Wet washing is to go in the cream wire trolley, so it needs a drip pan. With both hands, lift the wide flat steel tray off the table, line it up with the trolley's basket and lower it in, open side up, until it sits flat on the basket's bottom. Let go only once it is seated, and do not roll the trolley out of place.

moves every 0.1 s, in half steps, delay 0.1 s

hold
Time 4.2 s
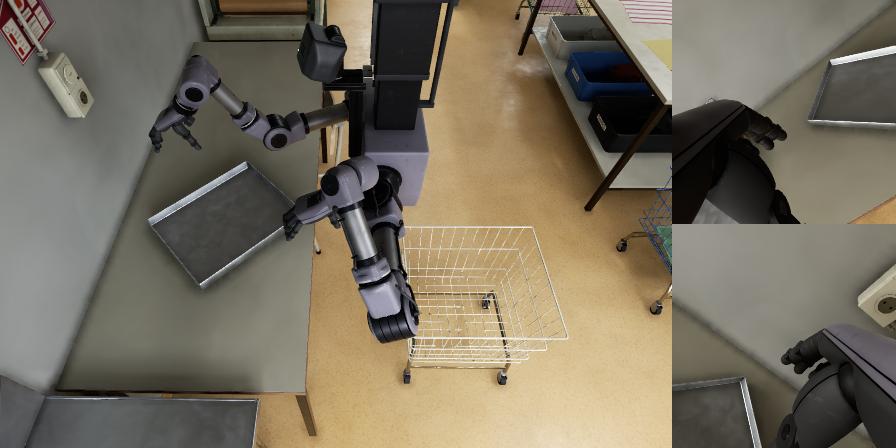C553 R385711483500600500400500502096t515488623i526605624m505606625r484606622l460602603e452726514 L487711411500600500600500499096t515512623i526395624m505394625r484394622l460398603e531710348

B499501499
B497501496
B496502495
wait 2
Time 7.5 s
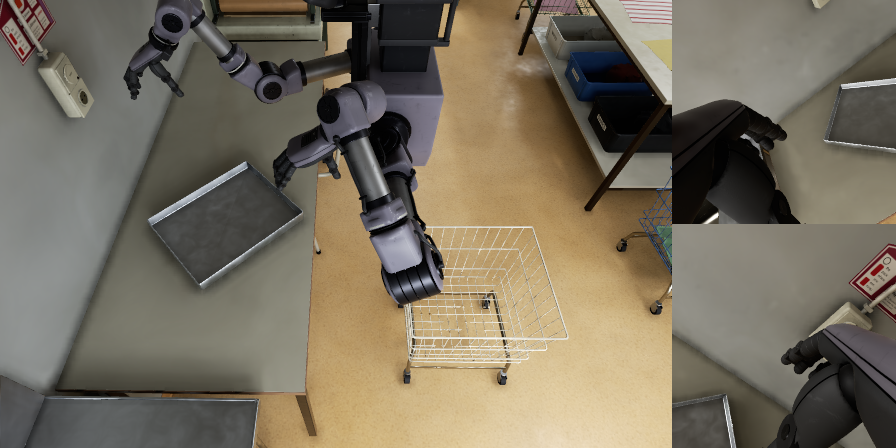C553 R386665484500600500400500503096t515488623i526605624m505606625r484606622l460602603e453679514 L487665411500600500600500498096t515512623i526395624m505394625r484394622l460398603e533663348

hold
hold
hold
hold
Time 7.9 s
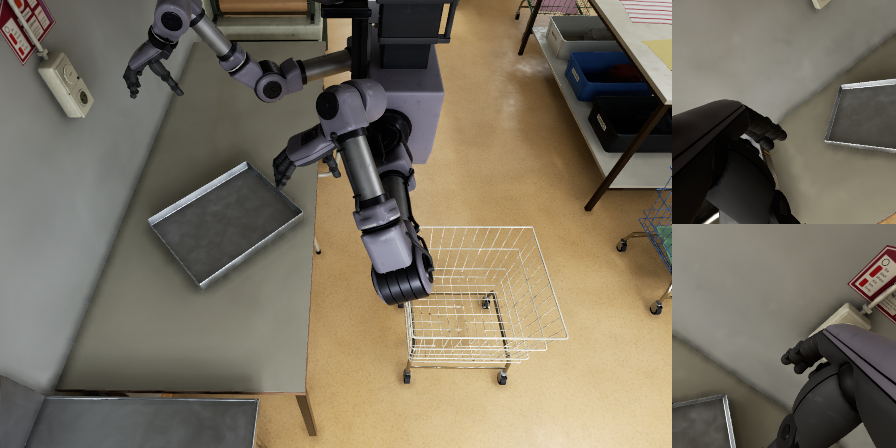C553 R386665484500600500400500503096t515488623i526605624m505606625r484606622l460602603e453679514 L487665411500600500600500498096t515512623i526395624m505394625r484394622l460398603e531663348

R478502512502508508500t500503501i500497501m500497500r500497500l501498501 L467494501512498499500t500497501i500503501m500503500r500504500l501502501
R455504525504514515500t500507501i499493501m500493500r501493500l501495503 L434488501524496496500t500494501i499507501m500507500r501507500l501505503e466514499
R441506533506520523500t500510501i499491501m500490500r501491500l501493503 L408490498534492495500t500491501i499509501m500510500r501509500l501507503e454524500
R436506538507522527500t500510500i499491500m500490500r501490500l501494503 L398494497536490496500t500490500i499509500m500511500r501510500l501506503e463524500
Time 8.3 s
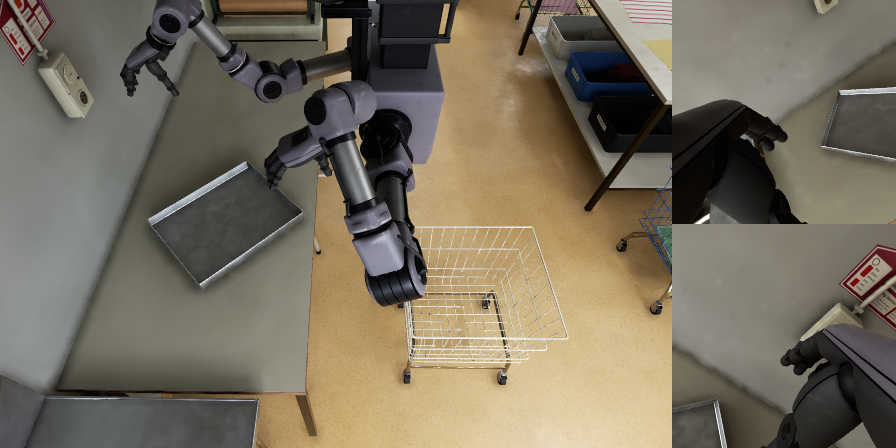C553 R382665487495600501400495507096t515491624i526601626m505603625r484602622l461600605e453680515 L481663412502600508600498499096t515509624i526399626m505397625r484398622l461400605e527664348

R437504542509520526500t500510500i499491500m500490500r501490500l501494503 L391502494537488498500t500490500i499509500m500510500r501510500l501506503e453538502
R438500548512520528500t500510500i499490500m500490500r501490500l501494503 L388508491537488498500t500489500i499510500m500510500r501510500l501506503e461536502
R442500547512520528500t500510500i499490500m500489500r501490500l502492502 L389516489537486500500t500489500i499510500m500510500r501510500l502508502e482526503
R448498545514518527500t500511500i499490500m500489500r501489500l502491501 L392524484536484503500t500489500i499510500m500511500r501511500l502509501e500512500
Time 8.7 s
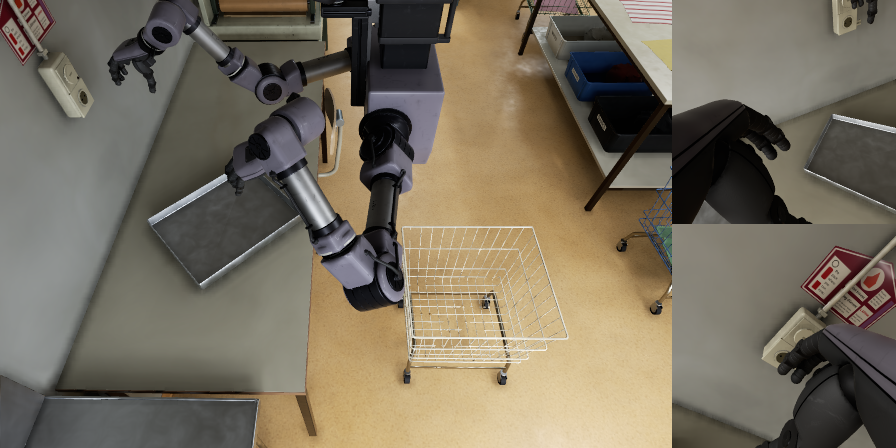C553 R368666496477597510405476521069t515505624i524589626m505589625r485589622l463591608e453682516 L459664412504594535600494505069t515496624i524411626m505411625r485411622l463409608e518671348

R449496547516516529500t500511500i499490500m500489500r501489500l502492500 L391532482536482503500t500489500i499510500m500511500r501511500l502508500e500516500
R453492548516514529500t500504500i500499500m500499500r500495500l501493499 L394536483536482505500t500497500i500501500m500501500r500505500l501507499
R457492547518514528500t501517497i499492498m500495499r500496500l501494499 L398540482536482505500t501483497i499508498m500504499r500504500l501506499
R461490546518512526500t500499500i500496500m500497500l500501500 L402544481535480505500t500501500i500504500m500503500l500499500
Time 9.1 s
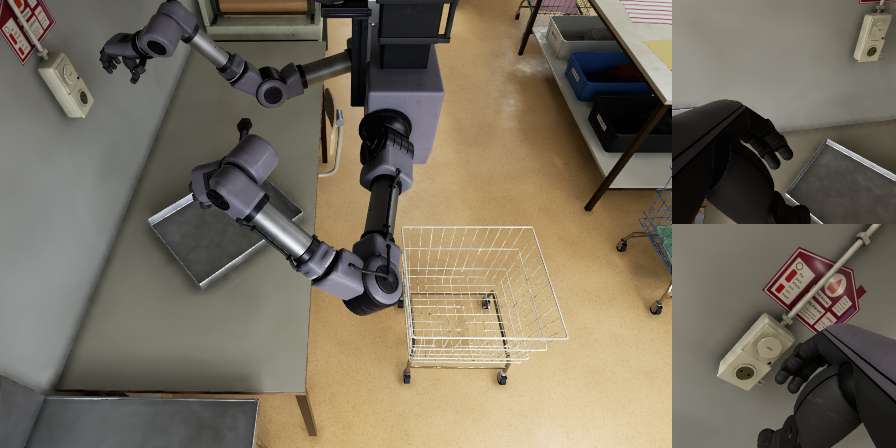C553 R357665506461589524415455528046t515517624i523578626m505578625r487577622l465579610e453686517 L437670409498582558599492515046t515484624i523422626m505423625r487423622l465421610e517676348

R464490543519510526500t499500500i500497500m500496500l500500499 L408548481535480505500t499500500i500503500l500500499
R467488540521510525500t500508499i500495500m500497500l500498500 L416550481535480505500t500491499i500505500m500503500l500502500
R470488533521508525500t500499500i500501500m500499500 L420552480535478505500t500500501i500499500m500501500
R472486533523506523500t500497501i500501500 L422554482533478506500t500503501i500499500
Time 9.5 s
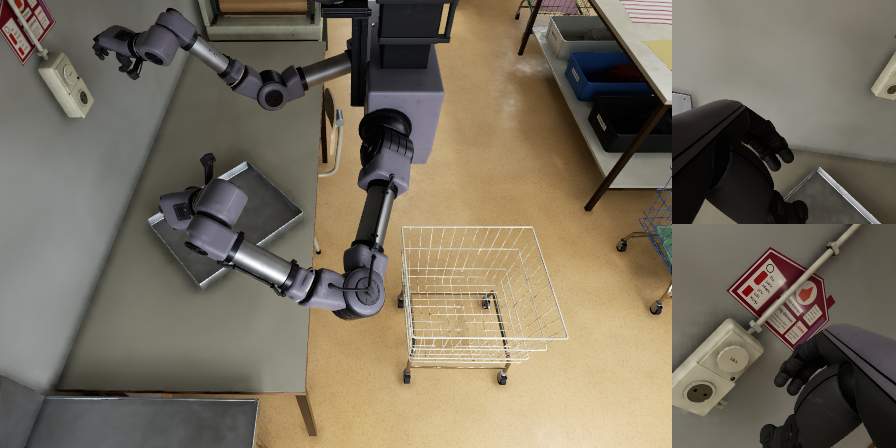C553 R349662516448576539427437527036t515522624i523573625m505574625r487575622l466577609e454689518 L418679406488565575596489525036t515478624i523427625m505426625r487425622l466423609e511690351

R475486530523504523500m500501500 L429554482533478506500
R480486526522504521500i500501500 L437552482533478508500i500499500
R481488522524502520500 L441552483533476508500
R482488519524500518500 L448550485531476506500
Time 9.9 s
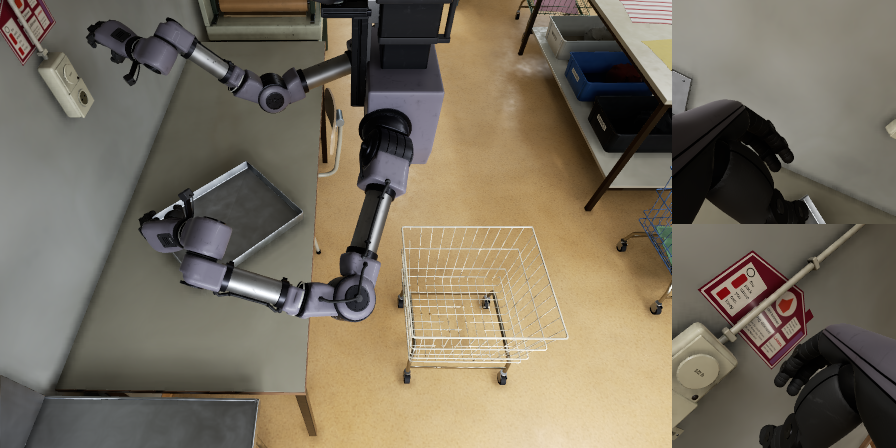C553 R343658523439560552439423518039t515520625i523574625m505574625r487575622l466575609e454692519 L402689403473544586592485536039t515480625i523426625m505426625r487425622l466425609e508703356

R483488515524500518500 L450548485531476506500
R485488512523498517500 L454548483533478508500
R486492508525498514500 L459544486533478508500
R487492506526496514500 L461544488533478508500
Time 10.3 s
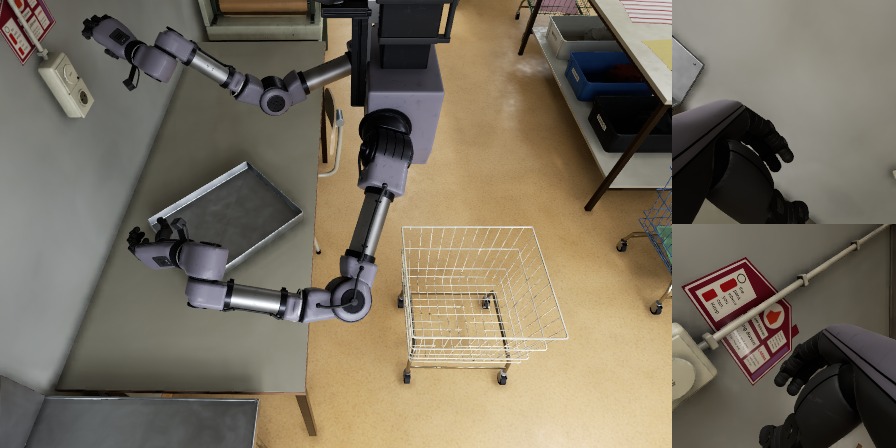C553 R339655526432542560450414504040t515519625i523574625m505574625r487575622l466575609e454695520 L391699399458523588586479547039t515480625i523426625m505426625r487425622l466425609e507714362

R489494499525496514500 L465540487531476508500
R489494499524494512500 L470538488531478506500
R490498494523494510500 L474536488531478506500
R490500494525494510500 L474534488533478506500
